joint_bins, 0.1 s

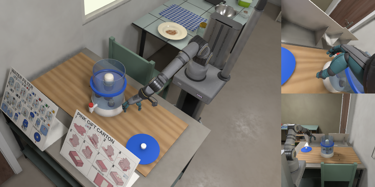R joints -4 37 -12 81 -28 37 59, 616 -101 227, -1 -1 -100, 72 -70 0, 67, tips 13 0 105, 20 79 106, 5 79 105. Torso joints 578. Base. Camera 1317 350 1317, -57 -34 -75, -61 78 11

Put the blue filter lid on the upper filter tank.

122 137 127 125 126 123 135 211 128 128 128 128 128 128 128 128 128 128 128 128 128
